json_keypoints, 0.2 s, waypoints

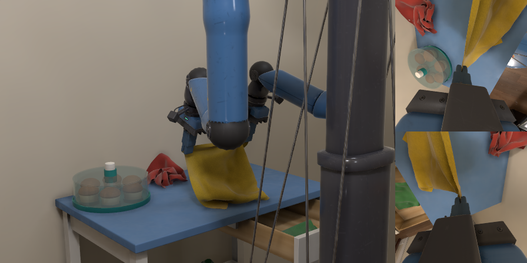R 446 -139 1002, 34 0 -94, 94 6 34, 2. L 431 100 1003, 35 0 -94, -94 -5 -35, 2. Base. Camera -984 1012 1401, 81 -55 -20, -56 -83 -3
{"right": {"points": [405.3, -138.1, 1115.4, 435.2, -139.3, 998.6, 456.3, -138.0, 1006.2]}, "left": {"points": [389.1, 100.1, 1115.5, 420.5, 99.2, 999.2, 441.0, 100.3, 1006.8]}, "base": [0.0, 0.0, 0.000]}

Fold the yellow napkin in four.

{"right": {"points": [410.6, -138.6, 1110.0, 439.6, -140.9, 992.9, 463.5, -139.5, 1001.5]}, "left": {"points": [395.0, 101.4, 1110.9, 427.1, 100.8, 994.7, 448.5, 102.1, 1002.8]}, "base": [-0.2, 0.1, 0.000]}
